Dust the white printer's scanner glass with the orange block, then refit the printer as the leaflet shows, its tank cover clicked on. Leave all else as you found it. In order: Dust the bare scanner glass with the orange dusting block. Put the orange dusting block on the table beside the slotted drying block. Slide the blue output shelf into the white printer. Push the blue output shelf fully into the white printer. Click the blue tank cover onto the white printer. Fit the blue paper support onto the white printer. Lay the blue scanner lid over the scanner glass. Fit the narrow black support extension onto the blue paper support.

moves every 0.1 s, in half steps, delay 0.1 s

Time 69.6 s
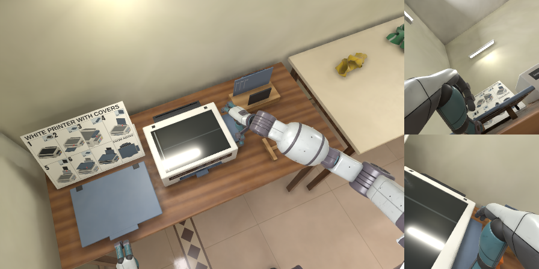C562 R535790408486599502461493592119t521466640i530648642m506649642e656752330 L422794284462526589510597476016t521491653i529456630m507453628e513763153

R504476502e507488511
R507452507
R507440509
R505452505
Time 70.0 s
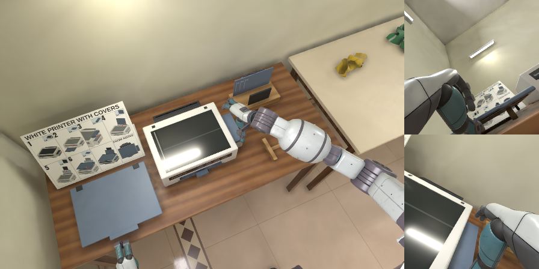C562 R536783409486599502461492592119t521467641i530648641m506649642e657750332 L422793284462525589510597477016t521491653i529456630m507453628e513763153

R503470504
hold
R500500500
hold
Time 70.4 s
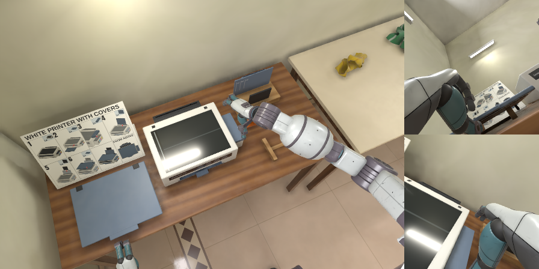C562 R536778409486599502461493592119t521467641i530648641m506649642e657748334 L422794284462526589510597476016t521491653i529456630m507453628e513763153

hold
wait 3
R498502500
hold
hold
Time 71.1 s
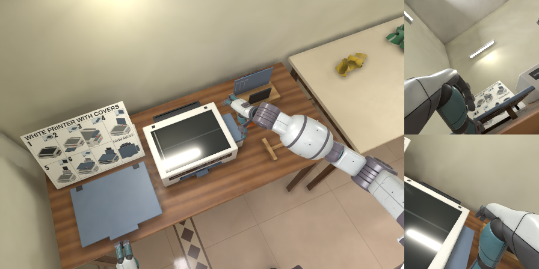C562 R536778409486599502461493592119t521467641i530648641m506649642e657748334 L422794284462526589510597476016t521491653i529456630m507453628e513763153

hold
R502500498 L502500498
R507500495 L506500497 B503501500
R511500491 L511500491 B506503500
R515500490 L513500490 B509505500
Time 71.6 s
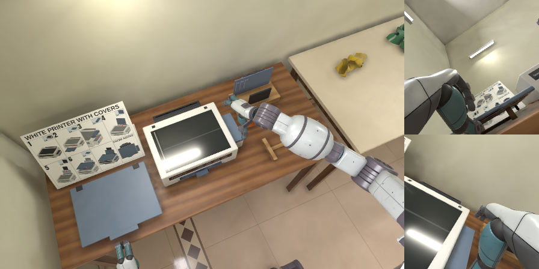C562 R537778409486599502461493592119t521467641i530648641m506649642e657749334 L423794284462525589510597477016t521491653i529456630m507453628e513763153

R518502488 L516502486 B511506500
R520500484 L520502484 B512506500
R522500483 L522500483 B513506500
R522500483 L522498483 B513506500
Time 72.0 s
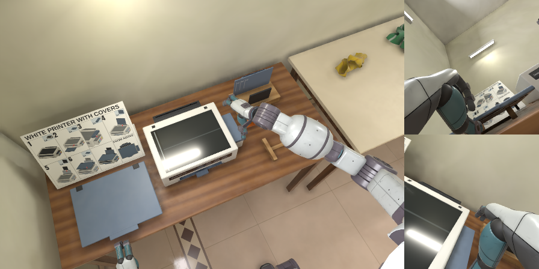C562 R536778409486599502461492592119t521467641i530648641m506649642e658749335 L422794284462526589510597476016t521491653i529456630m507453628e512763152

R522500487 L522500485 B512506500
R516500486 L518500488 B510505500
R514500488 L513502490 B508504500
R509498491 L509500493 B505503500
